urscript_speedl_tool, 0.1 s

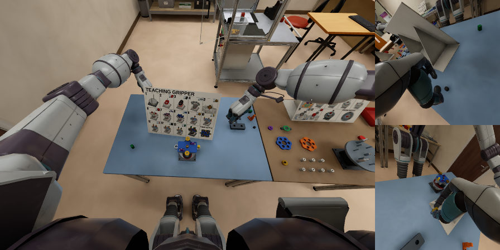R 251 591 367, -5 100 -4, -88 -6 -47, 0, tips 22 44 153, 27 70 155, 9 56 79. L -277 678 626, 1 100 -1, -73 1 68, 13, tips 24 -35 133, 26 -82 135, 9 -54 93. Base. Head 0 60. Camera 747, 0 87 50, 100 0 0

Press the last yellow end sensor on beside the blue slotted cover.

speedl(in_tool([-0.041, 0.230, -0.009, -0.08, 0.06, -0.42]), a=5) # right
rq_move(254) # right
set_thumb([0.000, 0.000, 0.000]) # right
set_index([0.000, 0.000, 0.000]) # right
set_middle([0.000, 0.000, 0.000]) # right
speedl(in_tool([0.000, 0.000, 0.000, 0.00, 0.00, 0.00]), a=5) # left
rq_move(228) # left
set_thumb([0.000, 0.000, 0.000]) # left
set_index([0.000, 0.000, 0.000]) # left
set_middle([0.000, 0.000, 0.000]) # left
set_base([0.000, 0.000, 0.00])
set_head([0.00, 0.00])
